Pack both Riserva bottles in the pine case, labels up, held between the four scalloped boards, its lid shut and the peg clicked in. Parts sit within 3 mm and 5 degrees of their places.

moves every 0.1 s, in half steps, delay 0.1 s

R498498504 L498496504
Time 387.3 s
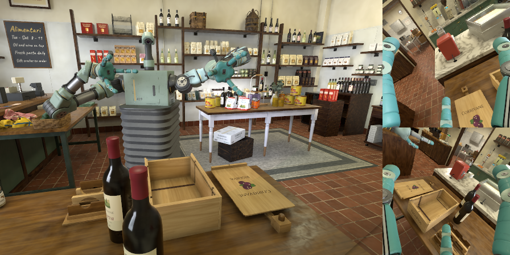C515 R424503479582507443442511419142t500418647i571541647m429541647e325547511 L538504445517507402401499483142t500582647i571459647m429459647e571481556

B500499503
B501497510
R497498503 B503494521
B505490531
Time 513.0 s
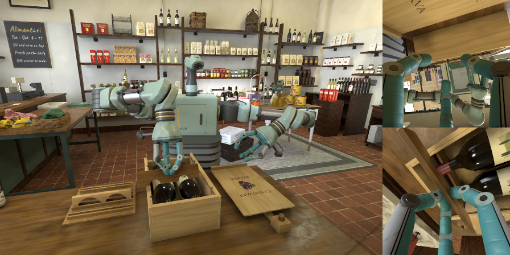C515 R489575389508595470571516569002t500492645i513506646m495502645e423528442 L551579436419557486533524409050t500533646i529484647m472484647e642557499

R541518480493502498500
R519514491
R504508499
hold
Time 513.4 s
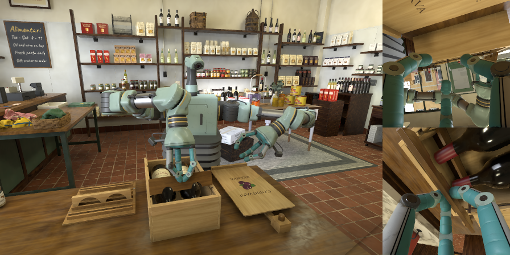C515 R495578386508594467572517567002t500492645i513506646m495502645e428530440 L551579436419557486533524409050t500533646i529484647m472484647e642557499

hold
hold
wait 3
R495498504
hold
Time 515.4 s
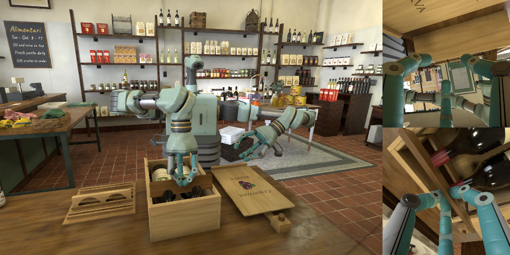C515 R495580385501599489572507569002t500492645i513506646m495502645e445529438 L551579436419557486533524409050t500533646i529484647m472484647e642557499

R502506490525500505500
R500504494514500504500
hold
hold
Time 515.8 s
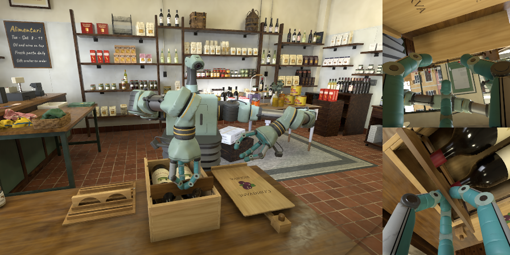C515 R496582383498600504572499569002t500492645i513506646m495502645e457530439 L551579436419557486533524409050t500533646i529484647m472484647e642557499

hold
hold
R498504504
R497510505
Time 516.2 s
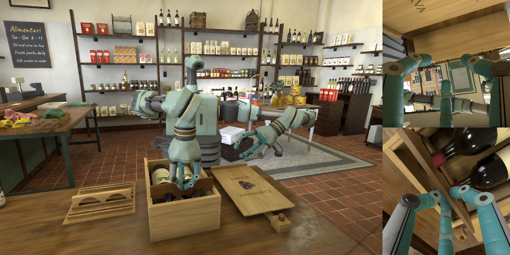C515 R496582383497600504572499569002t500492645i513506646m495502645e457530439 L551579436419557486533524409050t500533646i529484647m472484647e642557499

R497524505499500498500
R495534504
R497544503
R497548503497500500500
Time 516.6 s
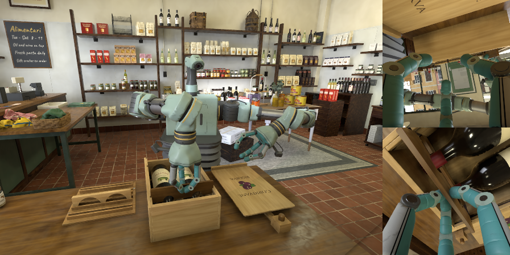C515 R496586383497600504572499569002t500492645i513506646m495502645e454533438 L551579436419557486533524409050t500533646i529484647m472484647e642557499

R498542504
R498534504
R498520504
R497510503
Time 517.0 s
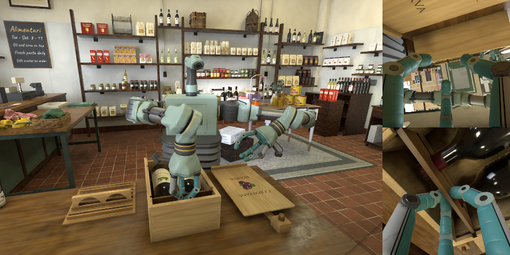C515 R496594383497600503572500569002t500492645i513506646m495502645e452537437 L551579436419557486533524409050t500533646i529484647m472484647e642557499

hold
hold
hold
R498498504496500498500t500509495i483491490m514493490
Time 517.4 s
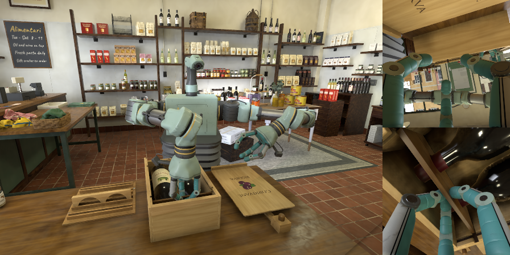C515 R496595383497600503572500569002t500493645i513506646m495502645e452537437 L551579436419557486533524409050t500533646i529484647m472484647e642557499

R498496504492500497500t500502498i491496495m505498496
R497492505486500496500t500493501i499501499m494504500
R497486505483500496500t500491502i502502501m490506502
R497476505486500496500t500491502i502502501m490507502
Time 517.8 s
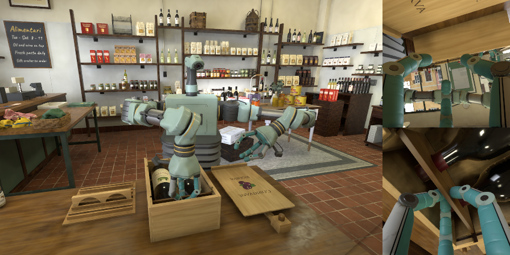C515 R496594383499600495572504569014t500485646i514508647m488506646e447537437 L551579436419557486533524409050t500533646i529484647m472484647e642557499

R495466504489500496500t500494501i503502501
R487450509495494497500t500493500i506504500m493505500
R472436514496486495500m495503500
R446434523498472494500
